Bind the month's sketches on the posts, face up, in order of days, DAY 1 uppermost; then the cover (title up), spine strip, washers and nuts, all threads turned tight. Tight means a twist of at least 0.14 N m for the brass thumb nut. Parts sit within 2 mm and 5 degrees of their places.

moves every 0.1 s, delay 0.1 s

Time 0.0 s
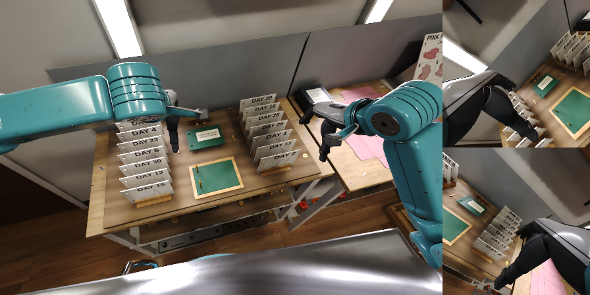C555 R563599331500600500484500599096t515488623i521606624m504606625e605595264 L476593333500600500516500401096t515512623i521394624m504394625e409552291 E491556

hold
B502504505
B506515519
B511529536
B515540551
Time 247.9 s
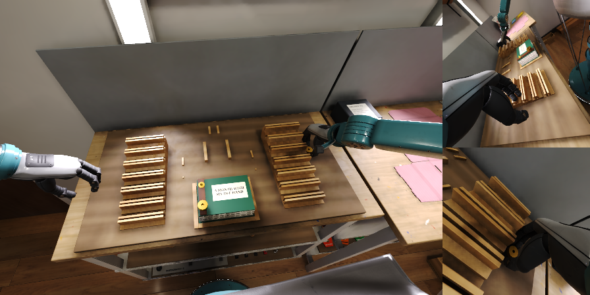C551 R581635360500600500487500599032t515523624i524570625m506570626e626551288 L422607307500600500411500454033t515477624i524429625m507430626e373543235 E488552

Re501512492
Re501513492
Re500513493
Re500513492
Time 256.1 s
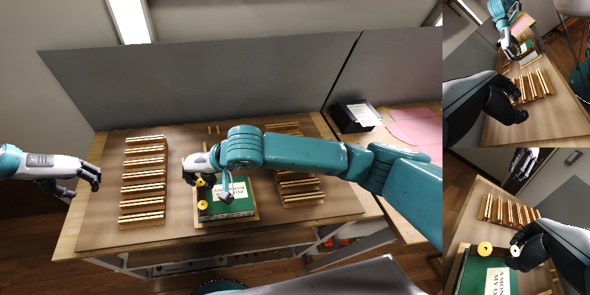C551 R491620319501600501406501534027t514525624i524566625m506568626e585579304 L422607307500600500411500454033t515477624i524429625m507430626e373543235 E488552

R500499502499449501500
R500498502500449501500t501500500i500502500
R499499502500449500500
R499499501499449500500
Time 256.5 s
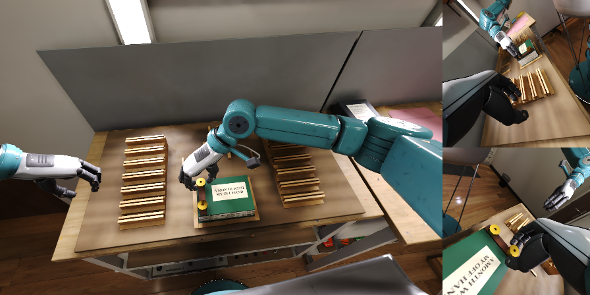C551 R492620319500600501408501460028t515525624i524567625m506568625e582570311 L422607307500600500411500454033t515477624i524429625m507430626e373543235 E488552

R499499500499449500500
R499499500500448500500
R499500500501448500500
R499500500500449500500m500499500
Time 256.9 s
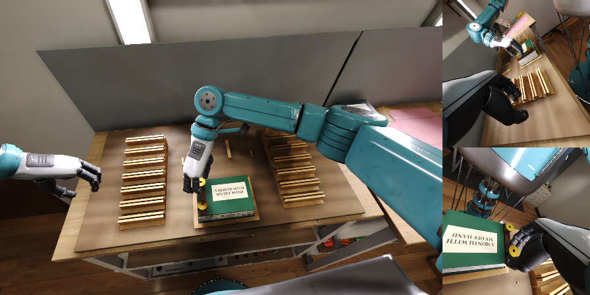C551 R491620319500600500462500408028t515525624i524568625m506568625e564566315 L422607307499600500411499454033t515477624i524429625m507430626e373543235 E488552

R500500500500449500500
R500500500501449500500e456481497
R499500501501449500500
R499500501501449500500e467484494
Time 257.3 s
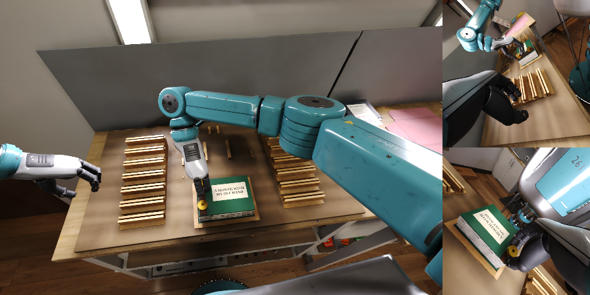C551 R491620319499600499536500407027t515525624i524568625m506568625e543560314 L422607307500600500411500454033t515477624i524429625m507430626e373543235 E488552

R500500500501450500500
R500500500501455500500
R499500499500464500500
R499500500500479500500
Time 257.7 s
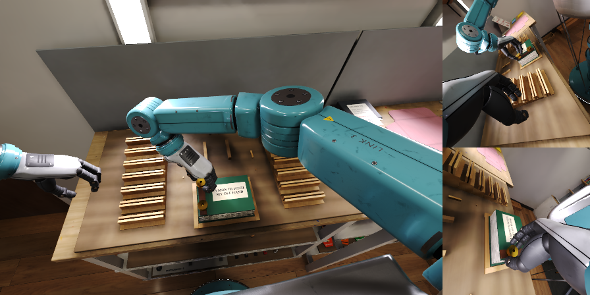C551 R491619319500600500587500451027t515525624i524568625m506568625e533555312 L422607307500600500411500454033t515477624i524429625m507430626e373543235 E488552

hold
hold
hold
R500501499t500502500i500497500m500497500
R500501499500502500500t500504500i500495500m500495500
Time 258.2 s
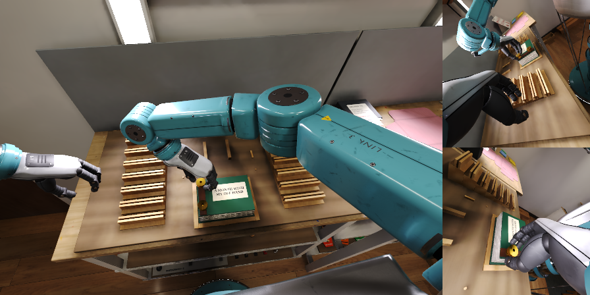C551 R491619320500600500592500462027t515525624i524568625m506567625e532554312 L422607307500600500411500454033t515477624i524429625m507430626e373543235 E488552

Rm500495500
R500500500500503500500t500503501i500495500m500499500
R500500500500505500500t500503501i499500500
R500500501500507500500t500502500i499498500m500497499
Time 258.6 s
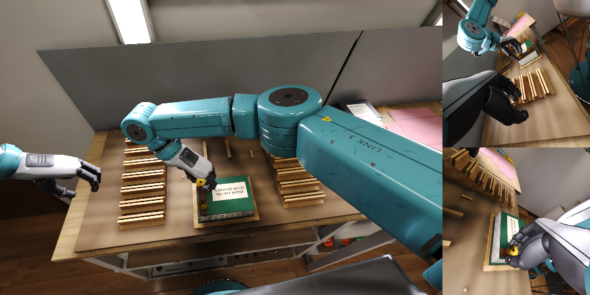C551 R491620319500600500591500458021t515529625i525564626m506565626e532555312 L422607307500600500411500454033t515477624i524429625m507430626e372543235 E488552

R500500501500514500500t501506498i499496499m500494498
R500500500500522500500t501507497i499495498
R500500500500536500500t501509497i499493498m500492497
R500500500500548500500e520505507
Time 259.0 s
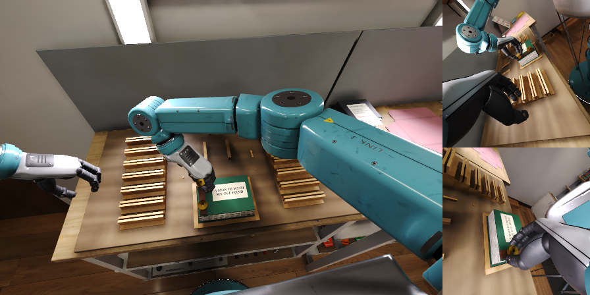C551 R491620319500600500577500436019t515530624i524563625m507564626e533556312 L422607307500600500411500454033t515477624i524429625m507430626e373543235 E488552

R500500500500553500500t501510498m499493498e530502510
R500500500500554500500m499493498
R500500500500554500500t501512497m499492498
R501500500500554500500t501513496i499493498
